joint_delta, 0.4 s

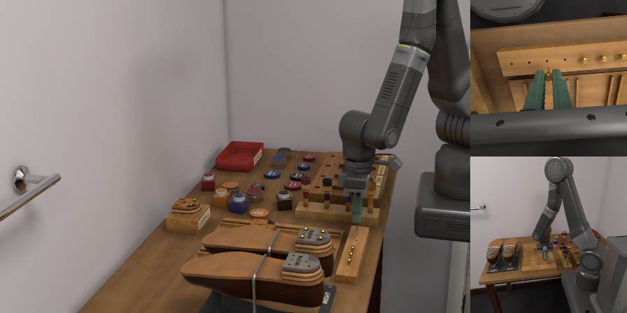R joints -53 33 119 0 27 53, 302 217 90, 0 0 -100, 0 100 0, 9. Torso joints 489. Base. Camera 128 1652 783, 30 -89 -35, -95 -30 -4

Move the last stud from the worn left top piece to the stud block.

R502515505497480500491 B500500500
